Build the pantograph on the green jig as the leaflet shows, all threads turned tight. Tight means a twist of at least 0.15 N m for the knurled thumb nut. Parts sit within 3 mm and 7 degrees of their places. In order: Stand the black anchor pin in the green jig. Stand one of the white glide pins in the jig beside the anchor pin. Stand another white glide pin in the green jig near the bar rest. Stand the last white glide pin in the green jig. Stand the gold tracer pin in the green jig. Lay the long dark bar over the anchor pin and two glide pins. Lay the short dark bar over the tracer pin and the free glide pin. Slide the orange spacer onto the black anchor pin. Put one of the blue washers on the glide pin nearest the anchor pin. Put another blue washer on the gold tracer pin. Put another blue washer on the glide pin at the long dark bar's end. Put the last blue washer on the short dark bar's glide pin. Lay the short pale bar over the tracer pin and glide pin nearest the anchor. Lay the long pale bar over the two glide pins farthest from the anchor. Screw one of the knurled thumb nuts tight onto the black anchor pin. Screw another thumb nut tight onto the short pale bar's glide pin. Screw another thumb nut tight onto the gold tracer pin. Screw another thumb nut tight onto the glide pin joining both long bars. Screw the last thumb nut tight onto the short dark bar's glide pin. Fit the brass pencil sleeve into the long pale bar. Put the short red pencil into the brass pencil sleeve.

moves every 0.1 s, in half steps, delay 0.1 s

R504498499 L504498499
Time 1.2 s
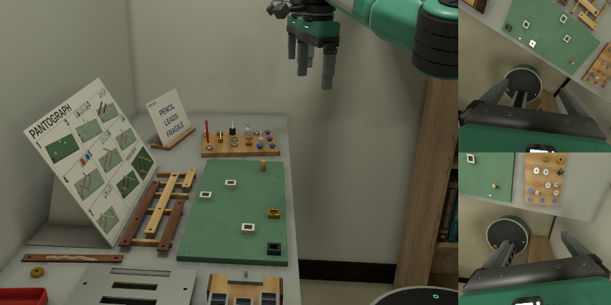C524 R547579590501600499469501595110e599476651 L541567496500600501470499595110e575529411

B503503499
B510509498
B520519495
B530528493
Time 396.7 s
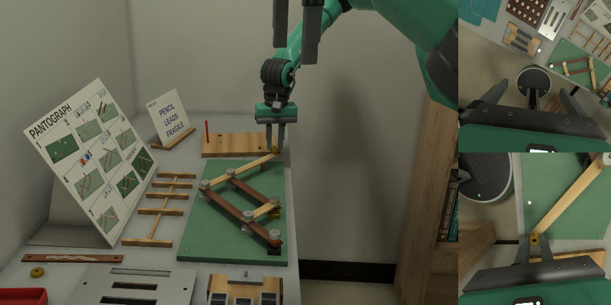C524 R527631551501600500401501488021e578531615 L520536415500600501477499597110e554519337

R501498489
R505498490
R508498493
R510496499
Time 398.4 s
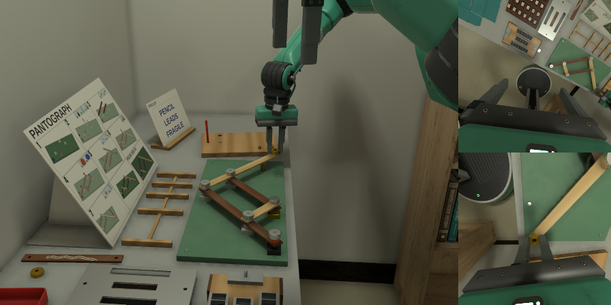C524 R527633551500600500401500488020e579534615 L520536415500600501477499597110e554519337

R504500499
hold
hold
R502500499500500500510
R502500499500500500507
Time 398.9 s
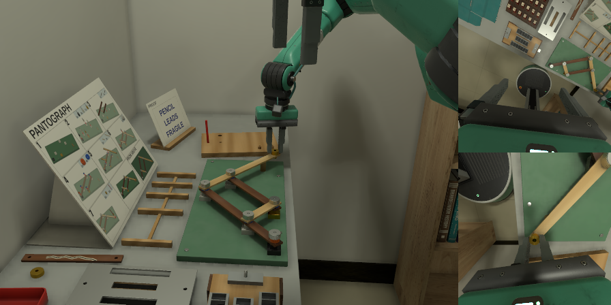C524 R527633551500600500401500488020e579535615 L520536415500600501477499597110e554519337

hold
hold
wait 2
R502490499
R501470502
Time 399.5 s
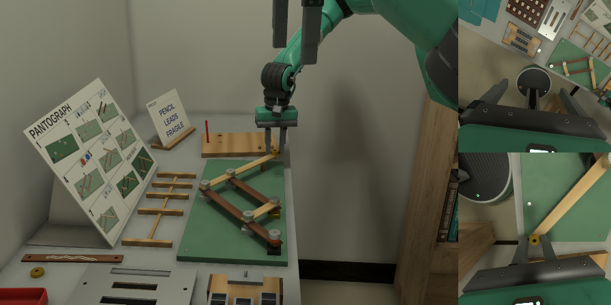C524 R527634551500600500401500489027e579535615 L520536415500600501477499597110e554519337

R491450510
R469436525
R443436545
R426452561
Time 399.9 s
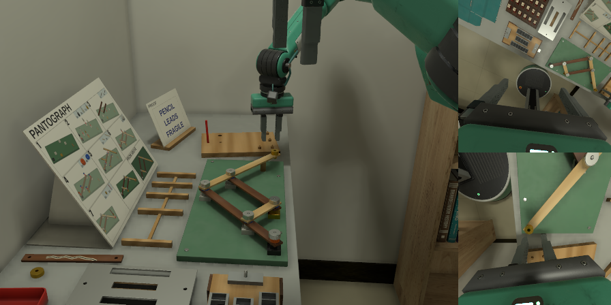C524 R520622556500600500401500488027e574518614 L520536415500600501477499597110e554519337

R418472570
R415484573
R414490576
R416492575
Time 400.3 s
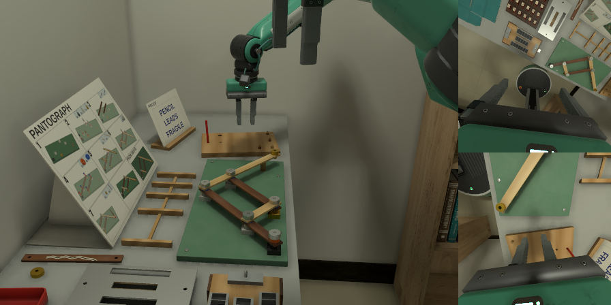C524 R504618569500600500401500488027e575521615 L520536415500600501477499597110e554519337

R417494573
R417496573
R420500569503502501500
R428506560
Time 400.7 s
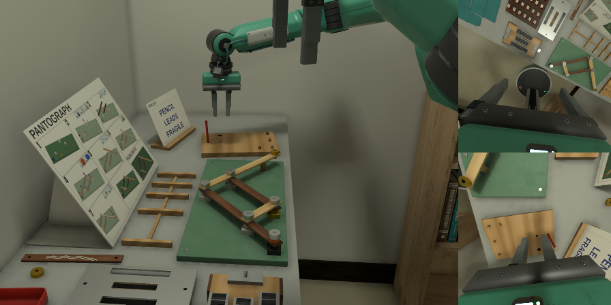C524 R484618586500600499401500488027e573550610 L520536415500600501477499597110e554519337

R444512546
R469520527
R489524512
R499516503
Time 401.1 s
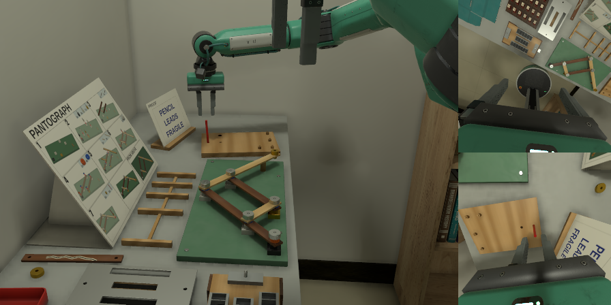C524 R475622593500600499401500489027e568557606 L520536415500600501477499597110e554519337

R502506499
hold
hold
hold
R502502499
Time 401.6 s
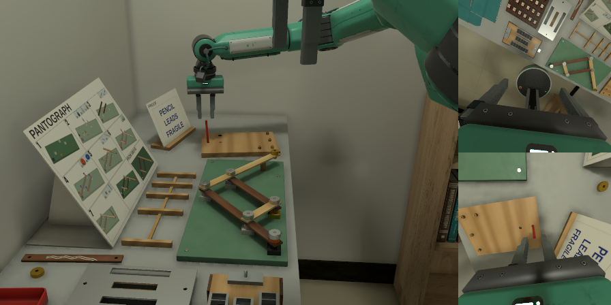C524 R475623593500600500401500489027e568558605 L520536415500600501477499597110e554519337

R502512499502498499500
R504522499
R504526499
R504526501
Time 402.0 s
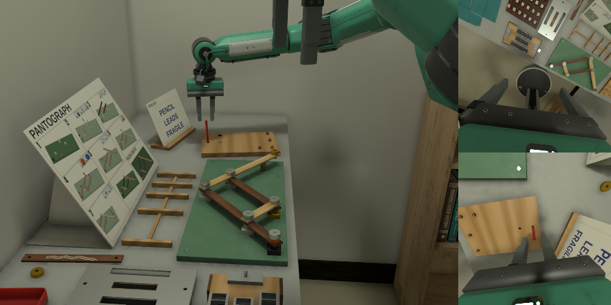C524 R475626593500600500401500488027e567560604 L520536415500600501477499597110e554519337

R502520499
R502512499
R502506499
R504502499
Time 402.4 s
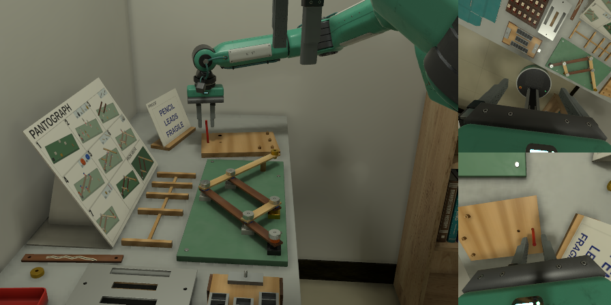C524 R475630593500600500401500488027e567561604 L520536415500600501477499597110e554519337

R504500499
hold
hold
R502498499500500500472
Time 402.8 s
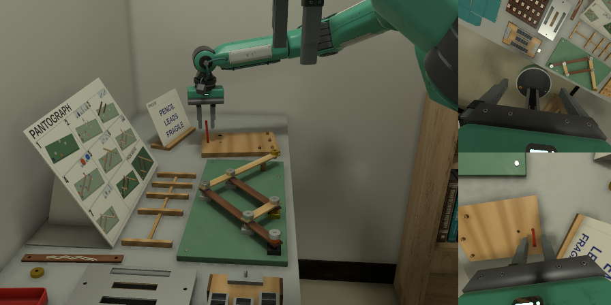C524 R475631593500600500401500488027e567562604 L520536415500600501477499597110e554519337

hold
hold
R501496497
hold
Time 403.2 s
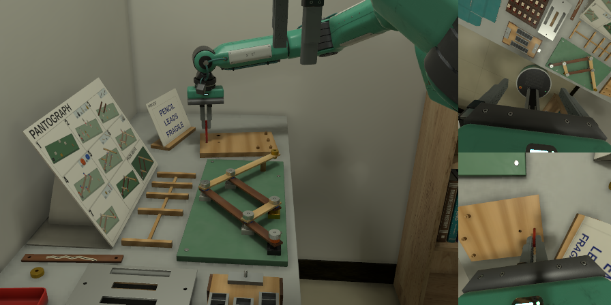C524 R475631593500600500401500488006e567562604 L520536415500600501477499597110e554519337

R503482497
R504460499
R508432493
R516414486
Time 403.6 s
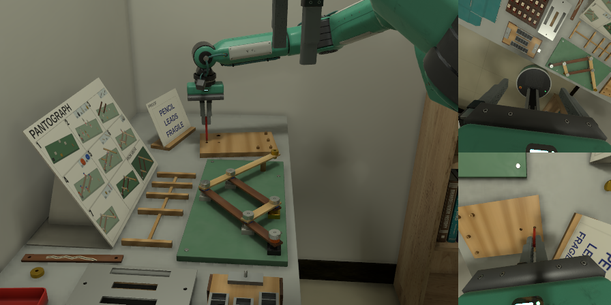C524 R475626593500600501401500488006e567560604 L520536415500600501477499597110e554519337

R538416468
R559434450500500500500
R576456436
R582472430500500500500
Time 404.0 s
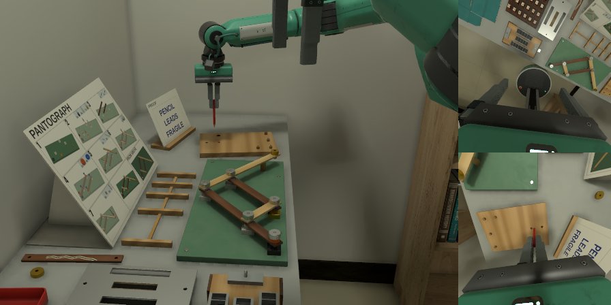C524 R486611584500600502401500488006e574543612 L520536415500600501477499597110e554519337

R585484427500500500500
R587490426500500500500
R589490426500500500500
R589490427
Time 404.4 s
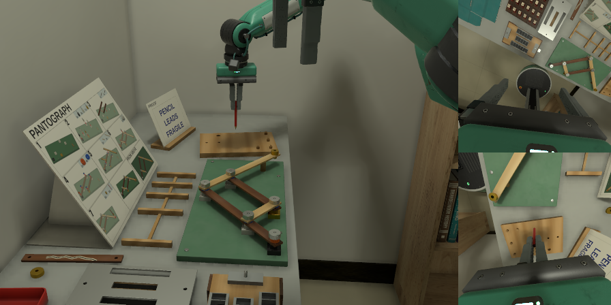C524 R504608569500600503401500488006e574512614 L520536415500600500477499597110e554519337

R588492430500500500500
R587496433
R578502438500502500500
R566508446
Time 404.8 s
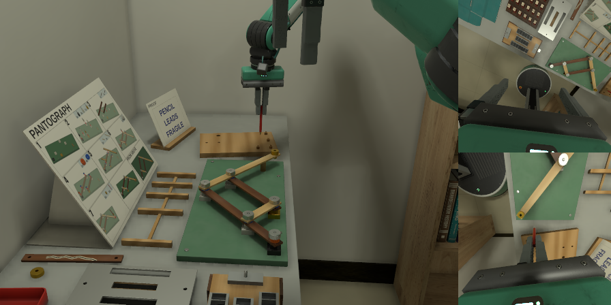C524 R519608557499600504401500488006e574503612 L520536415500600501477499597110e554519337

R547518463
R525524481
R509520495
R504510499
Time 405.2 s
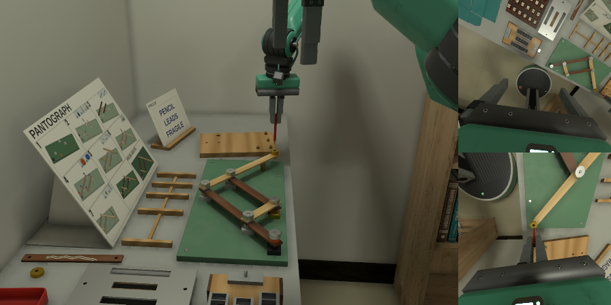C524 R527612551500600503401500489006e574507613 L520536415500600501477499597110e554519337

hold
hold
R502498499
hold
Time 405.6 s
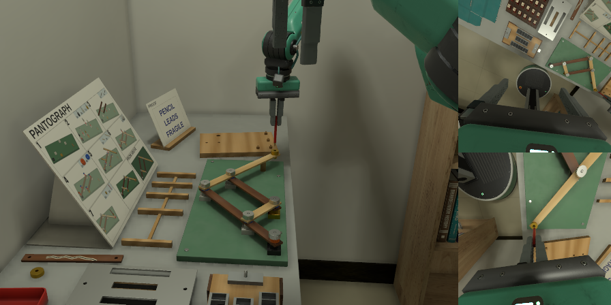C524 R527613551500600503401500489006e574509613 L520536415500600501477499597110e554519337

hold
hold
R503498501502500499500
R504502501504498501500
R505508503504498501500
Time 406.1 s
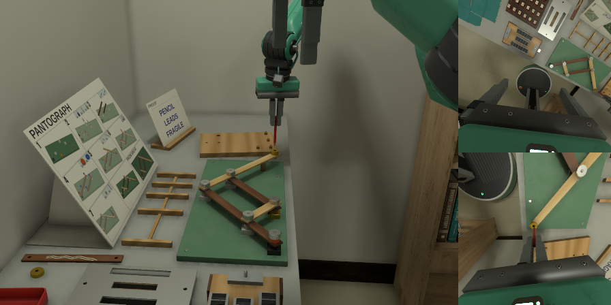C524 R527613551500600504401500489006e574509613 L520536415500600501477499597110e554519337

R503510501
R502508499
R502508499
R504508499
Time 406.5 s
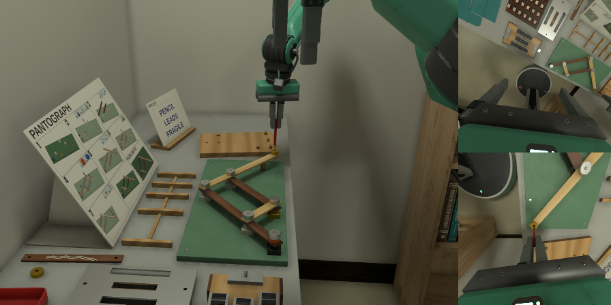C524 R527615551500600506401500488006e574514614 L520536415500600501477499597110e554519337

R504510499
R502510499
R503508501
R504508499
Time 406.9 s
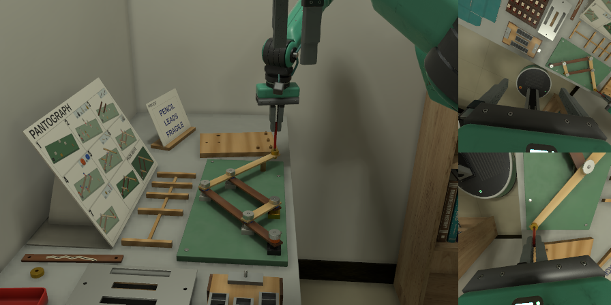C524 R527617551500600506401500488006e575517614 L520536415500600501477499597110e554519337

R504508499
R502510499
R502508499503500501500
R502508499
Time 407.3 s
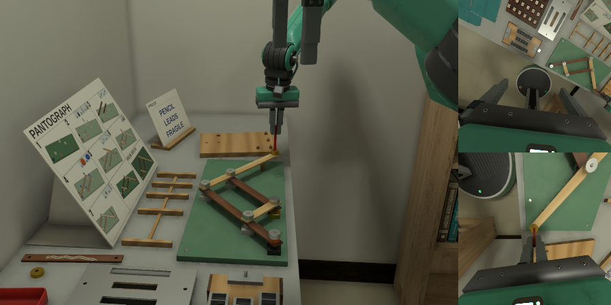C524 R527620551500600506401500488006e575521615 L520536415500600501477499597110e554519337

R504510501
R503510501500500500500
R503510501
R502508499
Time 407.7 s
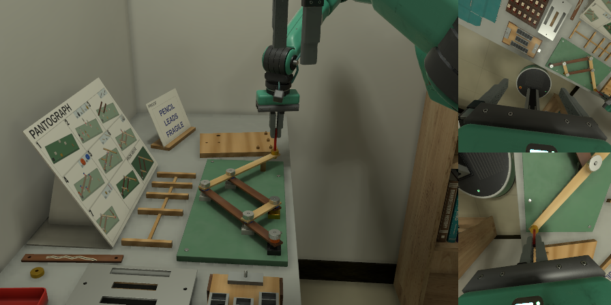C524 R527622551499600506401500488006e576524615 L520536415500600501477499597110e554519337

R504508499
R504508499
R502510499
R502510499
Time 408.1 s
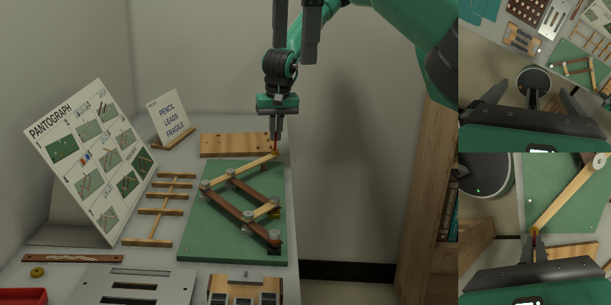C524 R527624551499600506401500488006e577527615 L520536415500600501477499597110e554519337

R503508501
R504508501
R504510499
R504508499
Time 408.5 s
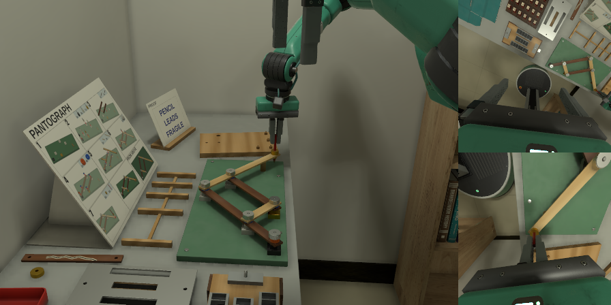C524 R527627551499600506401500488006e577531615 L520536415500600501477499597110e554519337

R502504499
hold
hold
R502498499
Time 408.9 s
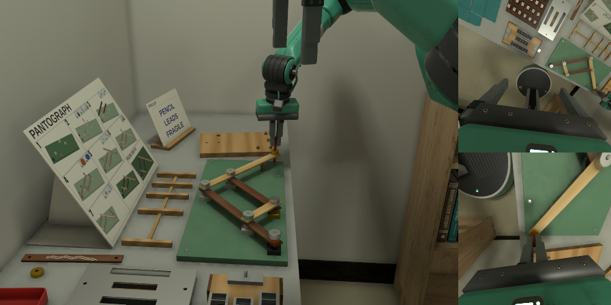C524 R527628551499600506401500488006e578532615 L520536415500600501477499597110e554519337

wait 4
R504498499500500500540
R504498499500500500540
R502498499500500500540
R502498499500500500540
R502498499500500500540
R502496499500500500529
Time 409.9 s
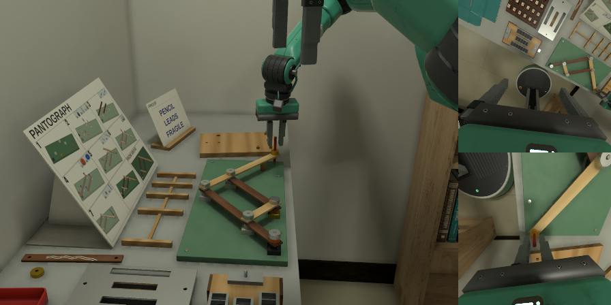C524 R527628551500600506401500488042e578532615 L520536415500600501477499597110e554519337

hold
hold
R504498499
hold
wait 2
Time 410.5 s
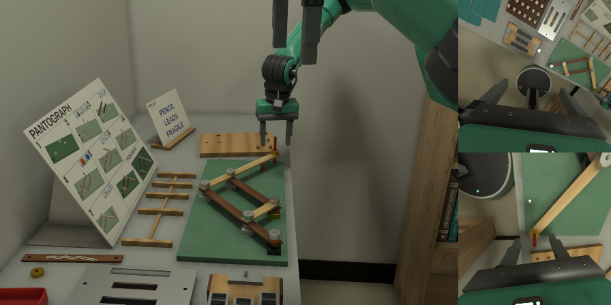C524 R527628551500600506401501488060e578532615 L520536415500600501477499597110e554519337

R502486499
R502464499
R491444492
R470432481496500501500
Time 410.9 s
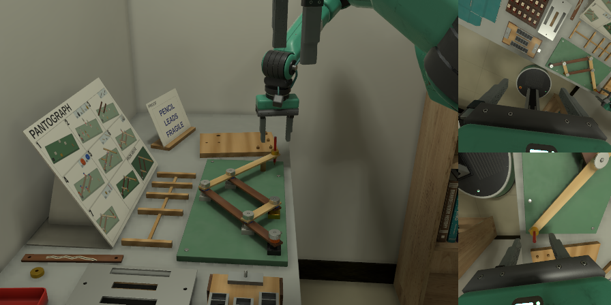C524 R527623551500600506401501488060e577528615 L520536415500600500477499597110e554519337

R454438469494500500500
R444454466494500500500
R449472469494500500500
R460482476496500499500
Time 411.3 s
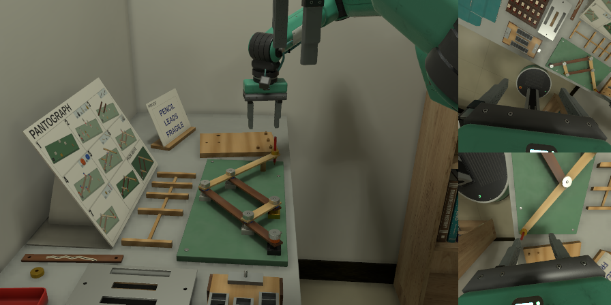C524 R517612545500600502401500488060e577537614 L520536415500600501477499597110e554519337

R478488484497500499500
R490494491
R499496496
hold
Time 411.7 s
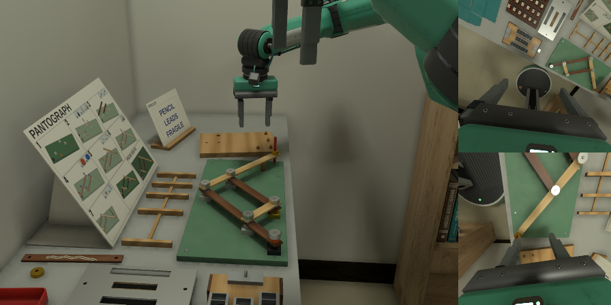C524 R512610542500600500401500488060e575549611 L520536415500600501477499597110e554519337

R502498499
hold
hold
hold
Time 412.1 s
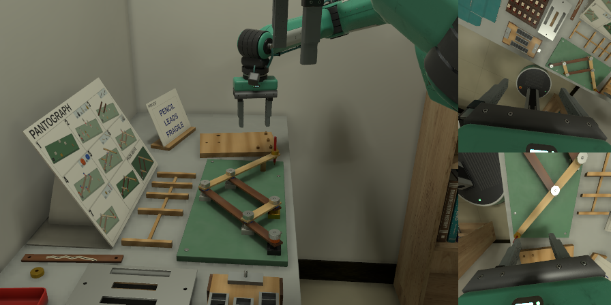C524 R512610542500600500401500488060e575550611 L520536415500600501477499597110e554519337

hold
hold
hold
hold
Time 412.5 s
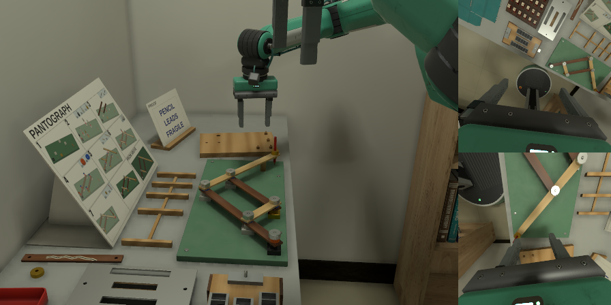C524 R512610542500600500401500488060e575550611 L520536415500600501477499597110e554519337

hold
hold
hold
hold
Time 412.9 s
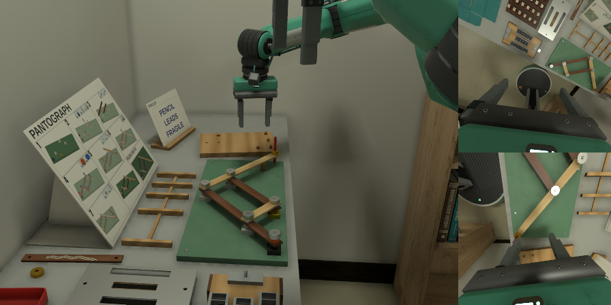C524 R512610542500600500401500488060e575550611 L520536415500600501477499597110e554519337

done
